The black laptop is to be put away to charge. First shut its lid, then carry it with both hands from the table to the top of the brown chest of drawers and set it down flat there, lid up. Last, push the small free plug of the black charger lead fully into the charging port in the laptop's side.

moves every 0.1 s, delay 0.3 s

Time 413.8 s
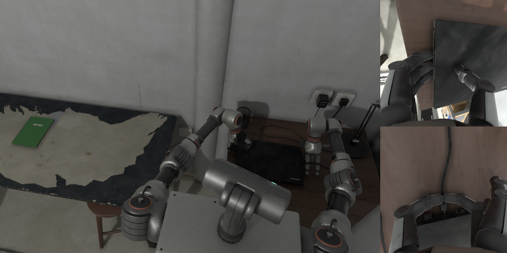C550 R652803450512596476479479404000t500490629i523587641m500506631r477587641e642736381 L565798467528596495594471482039t500529645i523472646m500472646r477472646e487745414

R502502502t500518486i500499501m500473477r500499501
hold
Rt500518485i500498501m500472475r500498501
R500501502
Rt500519484m500471474
R500500501i500499501m500471473r500499501
R500499501
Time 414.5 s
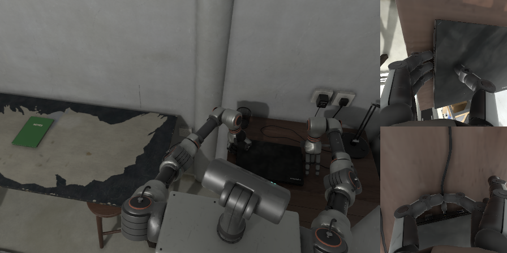C550 R652803450512596476479479404000t500490629i523585642m500506631r477585642e642736381 L565798467528596495594471482040t500530645i523472646m500472646r477472646e487745414

Rt500520483i500498501m500470472r500498501
R501499502
R500499502t500521482m500469470r500499500
Rt500522482i500499500m500468468r500499500
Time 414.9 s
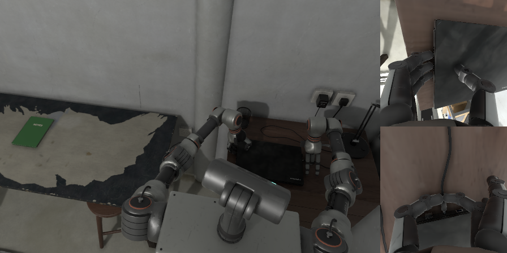C550 R652802450512596476479479404000t500490629i523583643m500506631r477584643e642736381 L565798467528596495594471482040t500530645i523472646m500472646r477472646e487745414

hold
R499501502t500522481i500499501m500467467r500498501
R498502502t500523481i500499501m500466466
R498504502 Lt500501502
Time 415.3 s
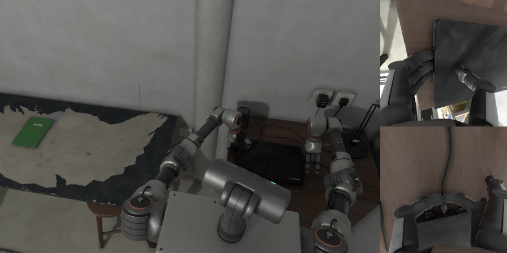C550 R652802450513596476479479404000t500490629i523581643m500506631r477581643e643735381 L565798467528596495594471482040t500530645i523472646m500472646r477472646e487745414

Rt500523480i500498501m500465464r500498501
hold
hold
R498504502500500502500 L502511499t500503501i500499500m500499500r500499500
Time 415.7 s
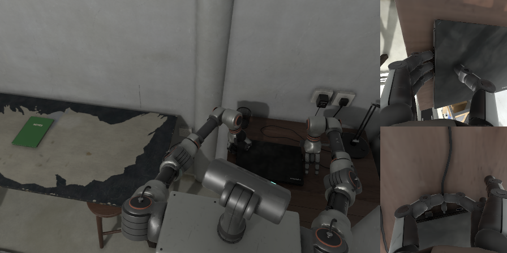C550 R652802450512596476479479404000t500491629i523580644m500506632r477580644e642735382 L565798467528596495594471482039t500529645i523472646m500472646r477472646e487745414

R496504502500500503500 L503511499t500504501i500498500m500498500r500498500
R495504502500500504500 L504511499t500505501
R493505503501499505500 L504511499t500506502
R491504503 L505511499t500507502
